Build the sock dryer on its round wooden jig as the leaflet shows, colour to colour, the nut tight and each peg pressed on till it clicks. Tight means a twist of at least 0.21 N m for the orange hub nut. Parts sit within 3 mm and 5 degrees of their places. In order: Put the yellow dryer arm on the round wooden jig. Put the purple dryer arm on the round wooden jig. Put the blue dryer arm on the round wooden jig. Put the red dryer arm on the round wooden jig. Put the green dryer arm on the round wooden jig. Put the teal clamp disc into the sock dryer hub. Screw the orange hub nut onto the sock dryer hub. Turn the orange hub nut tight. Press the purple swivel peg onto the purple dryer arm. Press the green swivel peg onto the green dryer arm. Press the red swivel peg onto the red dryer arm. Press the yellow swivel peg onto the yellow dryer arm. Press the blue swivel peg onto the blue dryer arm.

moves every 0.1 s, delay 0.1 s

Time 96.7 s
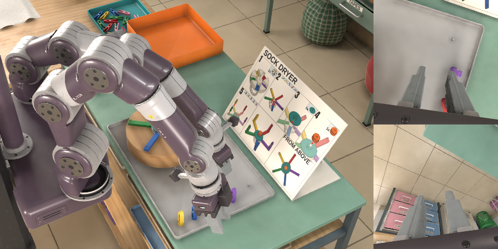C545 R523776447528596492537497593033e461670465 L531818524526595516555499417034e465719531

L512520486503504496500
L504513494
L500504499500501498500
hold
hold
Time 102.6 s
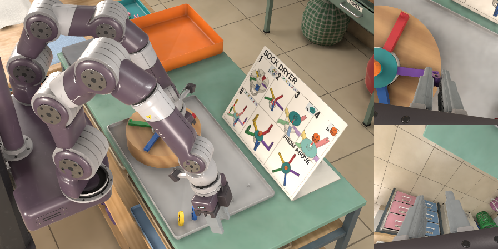C545 R523776447528596492537497593033e460672465 L503817562528592526570499428014e451704549

L499509501
L499510501
L500509502
hold
hold
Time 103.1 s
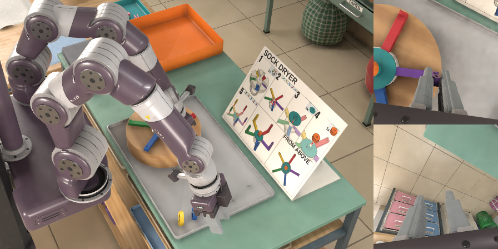C545 R523776447528596492537497593033e460672465 L503818562529592527570499428014e452706549

hold
hold
L497504500
L496500499
L496499499
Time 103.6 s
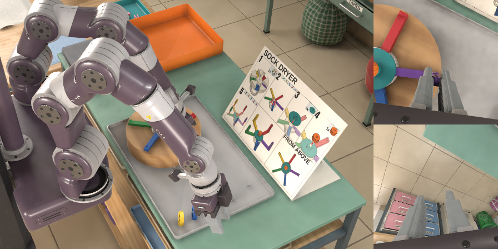C545 R523776447528596492537497593033e460672465 L503818562529592527570499428014e451706549

L497499499
hold
L498499500500500500516
hold
hold
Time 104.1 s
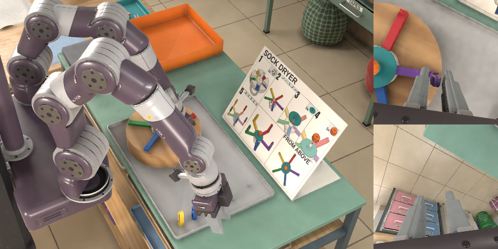C545 R523776447528596492537497593033e460672465 L503818561528592526569499428030e451705549

hold
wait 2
L498488500
L499477499
L504471492500502500500
L508473483499504501504
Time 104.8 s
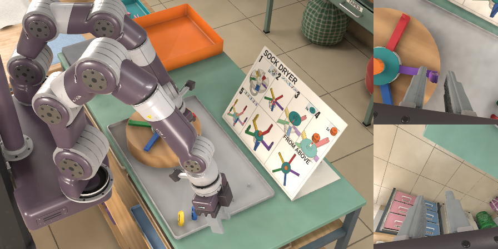C545 R523776447528596492537497593033e460672465 L503811560528592526569499428030e450701549

L516488469499506502500
L523505456499507502500
L525514451499506502500
L525517449499506502500
L525518450498507501500
